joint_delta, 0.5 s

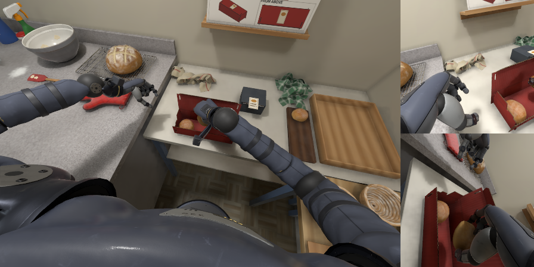R joints 37 12 -63 107 12 -70 12, 493 86 111, 34 -6 -94, 56 81 16, 37, tips 15 11 124, 15 83 125, 6 44 73, -9 41 65, -21 39 59. L joints 34 80 -53 107 90 -25 23, 511 319 151, 6 -50 -86, -99 4 -9, 29, tips 15 -16 125, 15 -77 125, 6 -44 74, -10 -40 66, -21 -39 60. Torso joints 781. Base. Camera 116 16 636, 49 12 -86, 23 -97 0

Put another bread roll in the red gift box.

R462509503399525630486498t500502500i500499500m500500500r500500499l500500500 L500501500501500501500501t500500500i500500500m500500500r500501500l500500501 B500500500
